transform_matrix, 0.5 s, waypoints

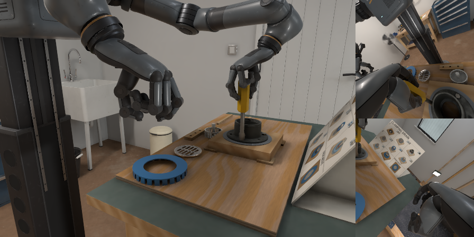R 482 -203 204, 1 0 -100, 99 16 1, 9, tips 17 29 107, 25 64 109, 6 44 75, -13 40 67. L 561 191 192, 1 1 -100, 81 59 1, 24, tips 16 -26 123, 25 -64 124, 6 -69 125, -14 -43 56. Base. Camera 690 -535 319, -41 87 -27, 91 42 0
right matrix: -0.164 0.986 0.005 0.482 0.986 0.164 0.000 -0.203 -0.001 0.005 -1.000 0.204; gripper: 0.009; thumb: 0.017 0.029 0.107; index: 0.025 0.064 0.109; middle: 0.006 0.044 0.075; ring: -0.013 0.040 0.067
left matrix: -0.589 0.808 0.007 0.561 0.808 0.589 0.010 0.191 0.004 0.011 -1.000 0.192; gripper: 0.024; thumb: 0.016 -0.026 0.123; index: 0.025 -0.064 0.124; middle: 0.006 -0.069 0.125; ring: -0.014 -0.043 0.056
base: 0.000 0.000 0.000

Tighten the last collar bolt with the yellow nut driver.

right matrix: -0.164 0.986 0.005 0.482 0.986 0.164 -0.001 -0.203 -0.001 0.005 -1.000 0.204; index: 0.026 0.064 0.109
left matrix: -0.999 -0.042 0.005 0.560 -0.042 0.999 0.010 0.188 -0.005 0.009 -1.000 0.191; gripper: 0.033; thumb: 0.017 -0.022 0.124; index: 0.025 -0.072 0.124; middle: 0.006 -0.071 0.125; ring: -0.013 -0.040 0.065
